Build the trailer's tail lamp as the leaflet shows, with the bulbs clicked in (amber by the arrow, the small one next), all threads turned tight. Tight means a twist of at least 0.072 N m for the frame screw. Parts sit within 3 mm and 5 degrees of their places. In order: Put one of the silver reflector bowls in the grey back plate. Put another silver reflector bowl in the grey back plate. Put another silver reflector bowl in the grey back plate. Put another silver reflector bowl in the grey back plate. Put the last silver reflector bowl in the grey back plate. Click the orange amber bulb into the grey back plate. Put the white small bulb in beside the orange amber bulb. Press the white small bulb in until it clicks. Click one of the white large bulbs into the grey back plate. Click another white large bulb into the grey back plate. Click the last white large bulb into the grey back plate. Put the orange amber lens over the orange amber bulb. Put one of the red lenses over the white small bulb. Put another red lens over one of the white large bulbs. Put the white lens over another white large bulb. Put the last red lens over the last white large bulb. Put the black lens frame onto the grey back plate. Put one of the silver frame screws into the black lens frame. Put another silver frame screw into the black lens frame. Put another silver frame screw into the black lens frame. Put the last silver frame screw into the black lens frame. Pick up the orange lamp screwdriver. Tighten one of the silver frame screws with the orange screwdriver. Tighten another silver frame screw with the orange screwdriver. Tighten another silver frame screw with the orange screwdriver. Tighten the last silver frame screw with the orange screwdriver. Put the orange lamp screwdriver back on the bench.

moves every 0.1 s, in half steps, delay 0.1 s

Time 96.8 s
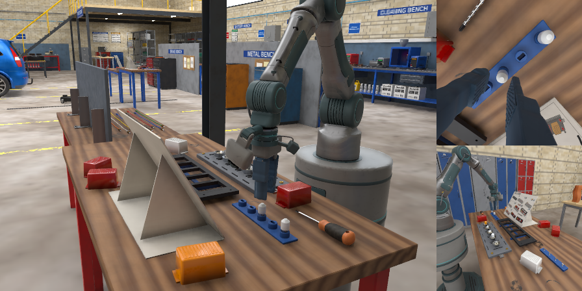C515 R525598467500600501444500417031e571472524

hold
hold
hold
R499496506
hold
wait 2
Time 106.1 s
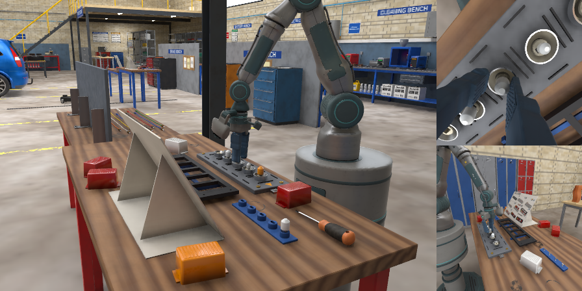C515 R516606571498600498445497417031e569461571

R504442489
R507422464
R513422430
R516444395
R520470374
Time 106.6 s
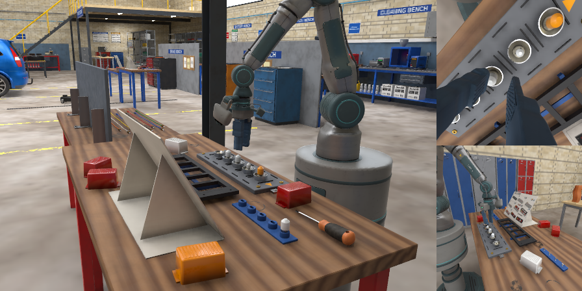C515 R518590559498600499445498417031e584456567

R524490363
R526496361
R526500361498500498500
R526500361
R526500359
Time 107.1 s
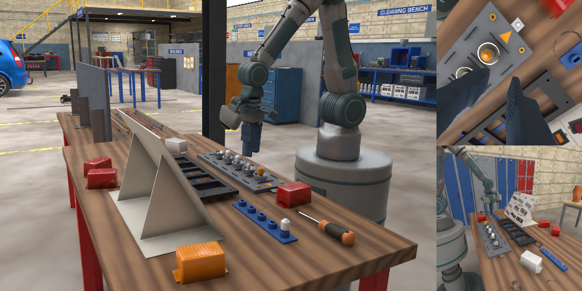C515 R523589528498600500444499417031e584457559

R526500359
R524500361498500498500
R524500361
R526500361
R526500361
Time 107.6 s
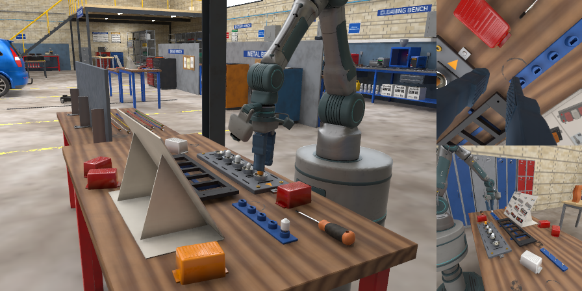C515 R528589493498600501444500417031e581461544

R524500361497500496500
R524502363
R523506367
R523512375
R519522397
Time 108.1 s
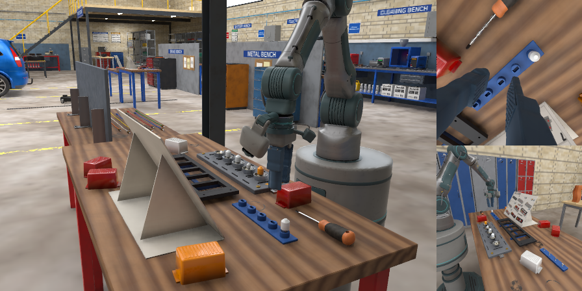C515 R534590456500600501444501417031e577471522

R515530420
R509536453
R504534479
R501522496
hold
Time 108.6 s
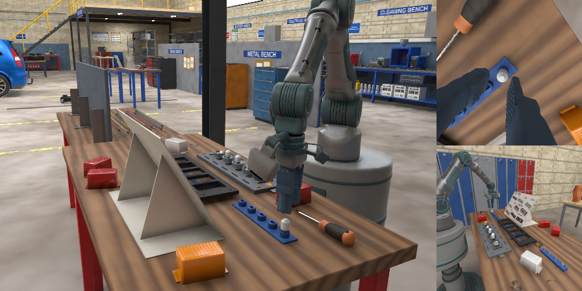C515 R536597444500600500444500417031e575478512

hold
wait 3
R501498504
R499498506
hold
hold
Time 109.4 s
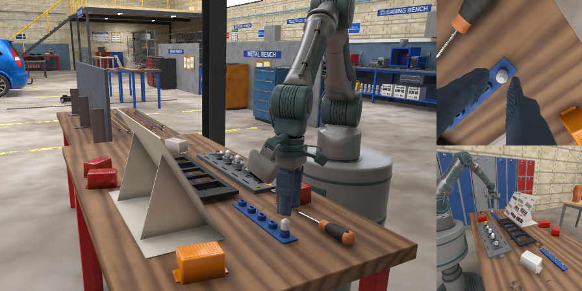C515 R536598445500600500444500417031e575478512

hold
R500512502
R500530502
R501542504
R501538504
R503528506
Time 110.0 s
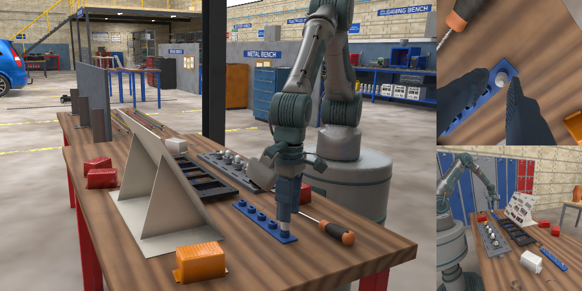C515 R536604445500600500444500417031e573481509

R503518506500498500500
R503506506
hold
hold
hold
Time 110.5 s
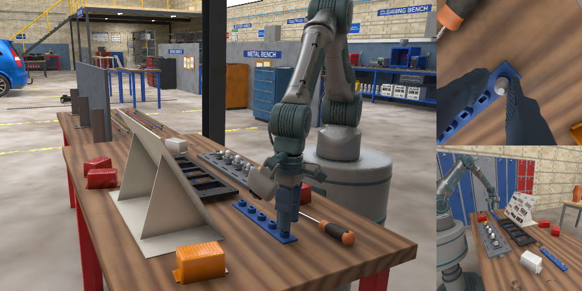C515 R536608445500600500445500416031e573482508

hold
R500498502500500500479
hold
hold
hold
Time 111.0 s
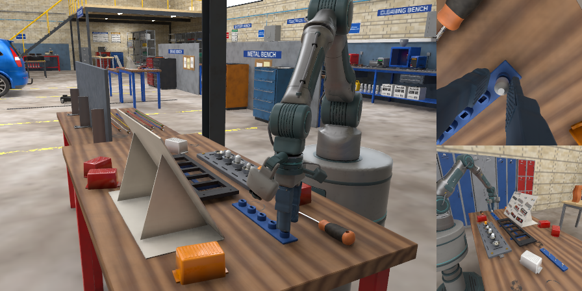C515 R536608445500600500445500416019e573482508

R501492504
R501470504
R500442508
R494414530
R489404557
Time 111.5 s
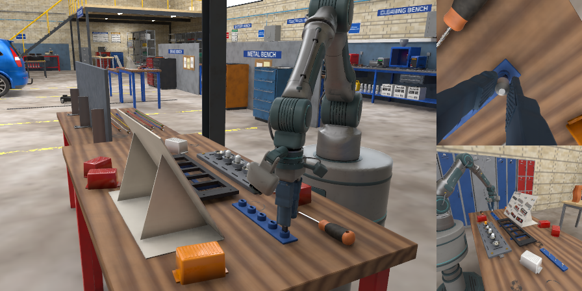C515 R536603445500600500445500416019e574480511

R479420594
R474448619
R469476634
R468490639
R468496639500500502500
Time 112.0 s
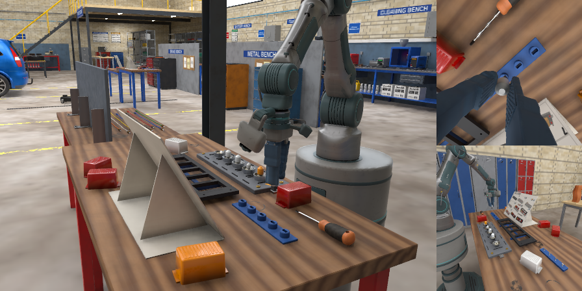C515 R530587472500600499445499416019e578465534

R468498641
R468498641
R466498641
R466498641
R468500641
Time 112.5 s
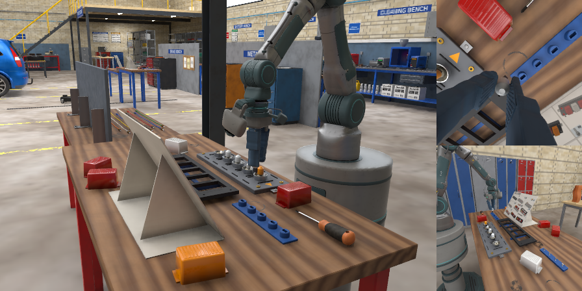C515 R522586506500600498445498416019e581459551

R468500641
R468498641502500502500
R468498641
R468498641
R468500641
